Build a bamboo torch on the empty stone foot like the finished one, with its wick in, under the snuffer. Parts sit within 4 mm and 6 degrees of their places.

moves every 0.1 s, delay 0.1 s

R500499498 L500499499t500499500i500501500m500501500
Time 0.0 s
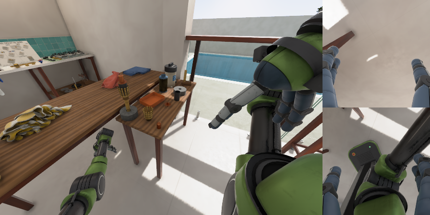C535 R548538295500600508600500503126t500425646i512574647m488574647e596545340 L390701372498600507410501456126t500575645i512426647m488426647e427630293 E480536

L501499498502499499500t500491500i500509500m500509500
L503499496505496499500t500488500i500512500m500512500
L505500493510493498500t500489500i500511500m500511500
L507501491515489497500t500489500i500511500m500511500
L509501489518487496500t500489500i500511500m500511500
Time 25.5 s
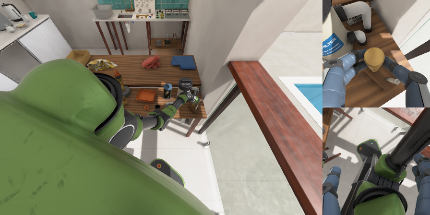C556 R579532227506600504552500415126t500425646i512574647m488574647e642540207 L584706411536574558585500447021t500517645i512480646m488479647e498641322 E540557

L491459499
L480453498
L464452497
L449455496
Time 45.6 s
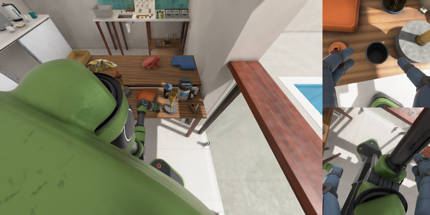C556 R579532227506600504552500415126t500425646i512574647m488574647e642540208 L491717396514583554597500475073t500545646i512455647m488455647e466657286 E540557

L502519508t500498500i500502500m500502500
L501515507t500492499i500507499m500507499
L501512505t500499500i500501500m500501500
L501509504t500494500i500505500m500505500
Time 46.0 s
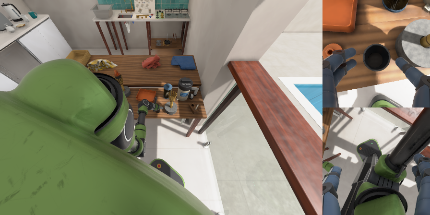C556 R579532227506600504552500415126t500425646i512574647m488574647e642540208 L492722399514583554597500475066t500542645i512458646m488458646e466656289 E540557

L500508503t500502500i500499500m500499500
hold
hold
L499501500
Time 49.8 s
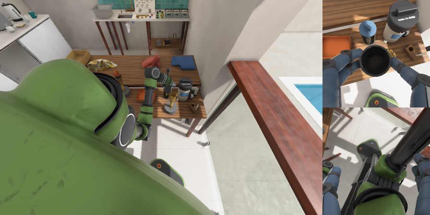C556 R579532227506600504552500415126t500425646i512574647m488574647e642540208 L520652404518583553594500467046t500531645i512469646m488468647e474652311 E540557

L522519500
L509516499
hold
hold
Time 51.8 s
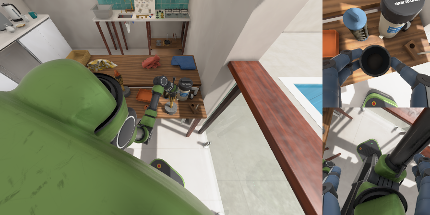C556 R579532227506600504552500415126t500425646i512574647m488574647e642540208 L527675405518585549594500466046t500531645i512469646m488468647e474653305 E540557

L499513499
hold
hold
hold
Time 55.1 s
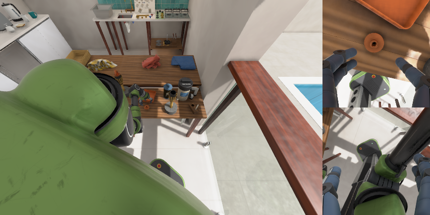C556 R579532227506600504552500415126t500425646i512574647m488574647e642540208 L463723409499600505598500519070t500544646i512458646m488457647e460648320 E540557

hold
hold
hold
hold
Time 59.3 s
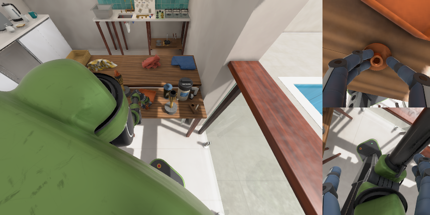C556 R579532227506600504552500415126t500425646i512574647m488574647e642540208 L462739411499600505598500520025t500527645i512488647m488484646e458643329 E540557

Lt500494498i500503498m500502499
Lt500493498i500503498m500502498
Lt500494499i500504499m500503499
Lt500494499i500504499m500503499
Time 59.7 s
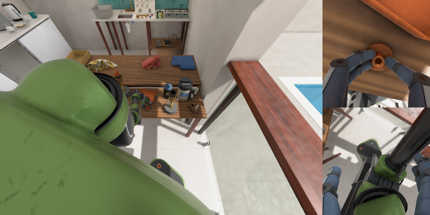C556 R579532227506600504552500415126t500425646i512574647m488574647e642540208 L462739411499600505598500520017t500522644i512490645m488486645e458643329 E540557

L499498499t500494499i500506498m500503499
L499490499t500493499i500507498m500504499
L500480499t500493498i500508497m500505498
L502463498i500508497m500506498
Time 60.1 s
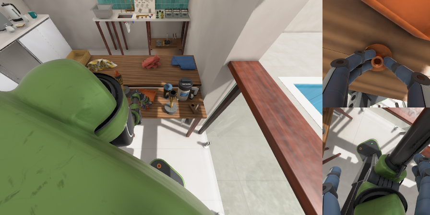C556 R579532227506600504552500415126t500425646i512574647m488574647e642540207 L462738411499600505598500521014t500520644i512491646m488487645e458644327 E540557

L505449496t500493498i500508497
L509437493500501500500
L513431492500502500500
L517430491
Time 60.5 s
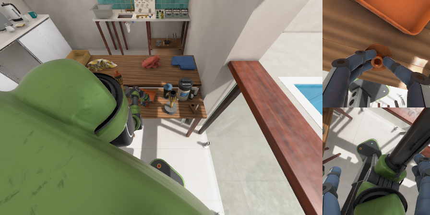C556 R579532227506600504552500415126t500425646i512574647m488574647e642540208 L464722410499600505598499520013t500520644i512492646m488488645e460649319 E540557

L521430491500502500500
L525431492
L529432493499502500500
L533435493499502500500
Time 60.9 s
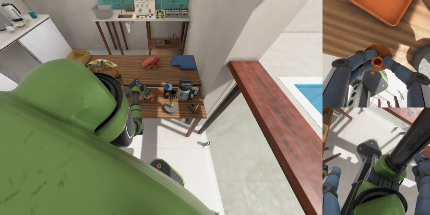C556 R579532227506600504552500415126t500425646i512574647m488574647e642540208 L471701408499600506598500518013t500520644i512492646m488488645e463650315 E540557

L537437493
L541440494500502500500
L544443495
L549447495
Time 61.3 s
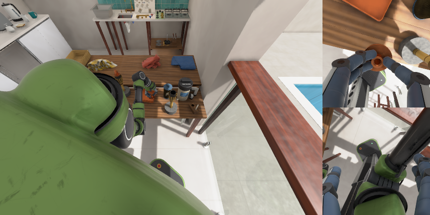C556 R579532227506600504552500415126t500425646i512574647m488574647e642540208 L483682406499600505599500516013t500520644i512492646m488488645e466649317 E540557

L553451496
L558456498500501499500
L562462498
L565470500
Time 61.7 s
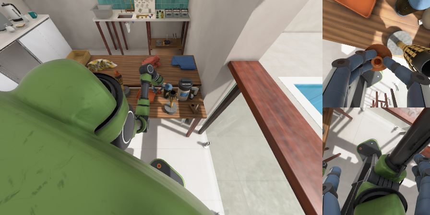C556 R579532227506600504552500415126t500425646i512574647m488574647e642540208 L499667405499600505599500515013t500520644i512492646m488488645e472647322 E540557

L567478500
L562490501500501500500
L553500501
L535511501
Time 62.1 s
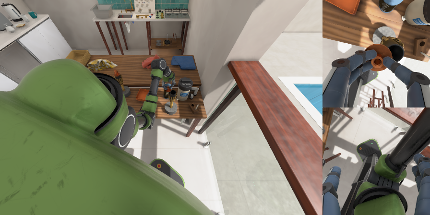C556 R579532227506600504552500415126t500425646i512574647m488574647e642540207 L519661405499600505599500514013t500520644i512492646m488488645e480644326 E540557

L519516501
L507514500
hold
hold
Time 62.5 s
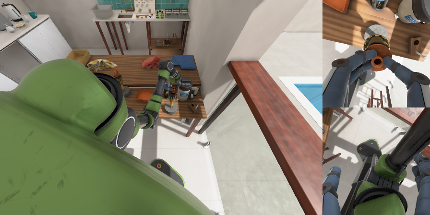C556 R579532227506600504552500415126t500425646i512574647m488574647e642540207 L526665405499600505599500514013t500520644i512492646m488488645e482644326 E540557

hold
hold
L498504499
L497508499
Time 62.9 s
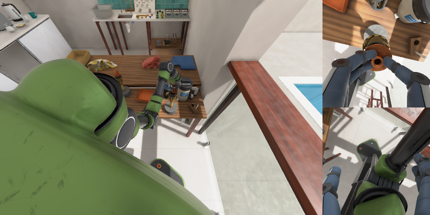C556 R579532227506600504552500415126t500425646i512574647m488574647e642540207 L526666405499600505599500514013t500520644i512492646m488488645e482644325 E540557

L497512499
L498513499
L498513499
L499513499
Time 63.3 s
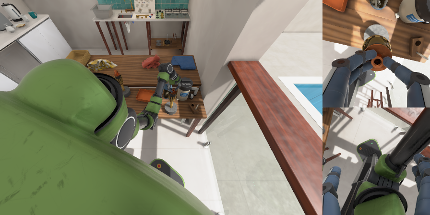C556 R579532227506600504552500415126t500425646i512574647m488574647e642540207 L526670405499600505599500514013t500520644i512492646m488488645e481645324 E540557

L499509499
hold
hold
hold
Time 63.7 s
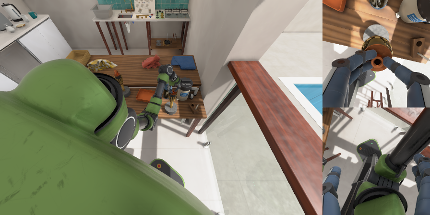C556 R579532227506600504552500415126t500425646i512574647m488574647e642540208 L526671406499600506599500514013t500520644i512492645m488488645e481645324 E540557

hold
L499501500t500494498i500505498m500504499
L499500500t500498500i500502500m500501500
L499498499t500501500i500499500m500499500
L499495499t500502500i500498500m500498500
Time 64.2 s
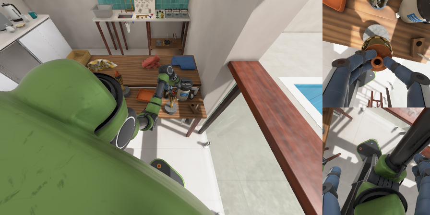C556 R579532227506600504552500415126t500425646i512574647m488574647e642540208 L526671406499600506599500514014t500520644i512492646m488488645e481645324 E540557

L499485498t500503500i500497500m500497500
L500474497t500504500i500496500m500496500
L504464495502503499500t500508501i500485501m500490501
L512460492505507498500t500505501m500490501
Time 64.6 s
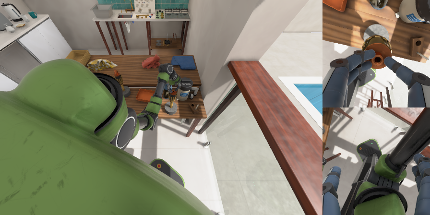C556 R579532227506600504552500415126t500425646i512574647m488574647e642540207 L526667405499600506599500514021t500524645i512488646m488484645e482644325 E540557

L526463489509511497500t500502501i500488501
L539471485513515496500t500499500i500494500
L548485483516517496500
L550497483518518496500m500499501
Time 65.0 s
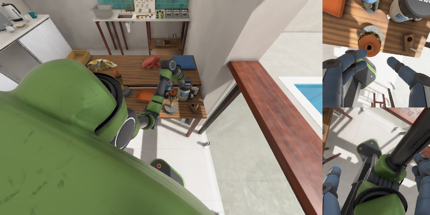C556 R579532227506600504552500415126t500425646i512574647m488574647e642540207 L535656402503599515600496502036t500528645i512475647m488475646e485644323 E540557

L547509484519518496500
L542516485519517496500m500499500
L537521486520517496500
L532524488520516496500
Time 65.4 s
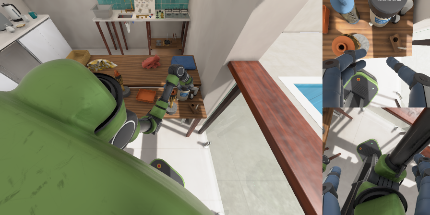C556 R579532227506600504552500415126t500425646i512574647m488574647e642540207 L550658398512594533598494482036t500527645i512474647m488474647e486648315 E540557

L529526489521516497500
L526528490521516497500
L524528491521516497500
L522529491521516497500
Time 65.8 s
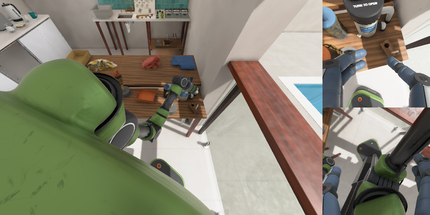C556 R579532227506600504552500415126t500425646i512574647m488574647e642540208 L560666395522584550593497464036t500527645i512474647m488474646e484652306 E540557

L520528492521516498500
L519529492521516499500
L517529494521516499500
L517529494521516499500
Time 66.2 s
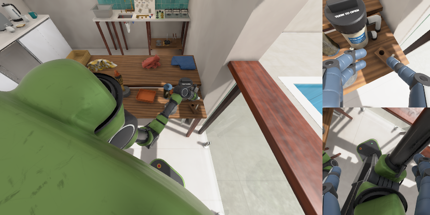C556 R579532227506600504552500415126t500425646i512574647m488574647e642540208 L567675393533571563586505449036t500527645i512474647m488474646e481654300 E540557

L516529494521517499500
L515529495521517500500
L515530495521517500500
L514531496521516500500
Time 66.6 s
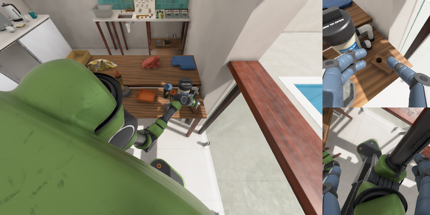C556 R579532227506600504552500415126t500425646i512574647m488574647e642540208 L572684392545555570575518437036t500527645i512474647m488474646e479655297 E540557

L514532497521516500500
L514533497521516501500
L515534498521516502500
L515535499520516502500
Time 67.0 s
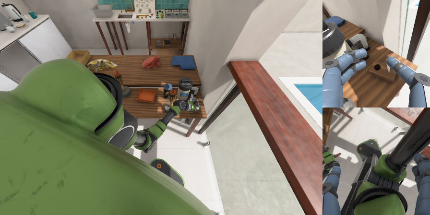C556 R579532227506600504552500415126t500425646i512574647m488574647e642540208 L578694391557540572564533431036t500527645i512474647m488474646e480654298 E540557

L514533501518513502500
L511528502514510502500
L507519502509506501500
hold
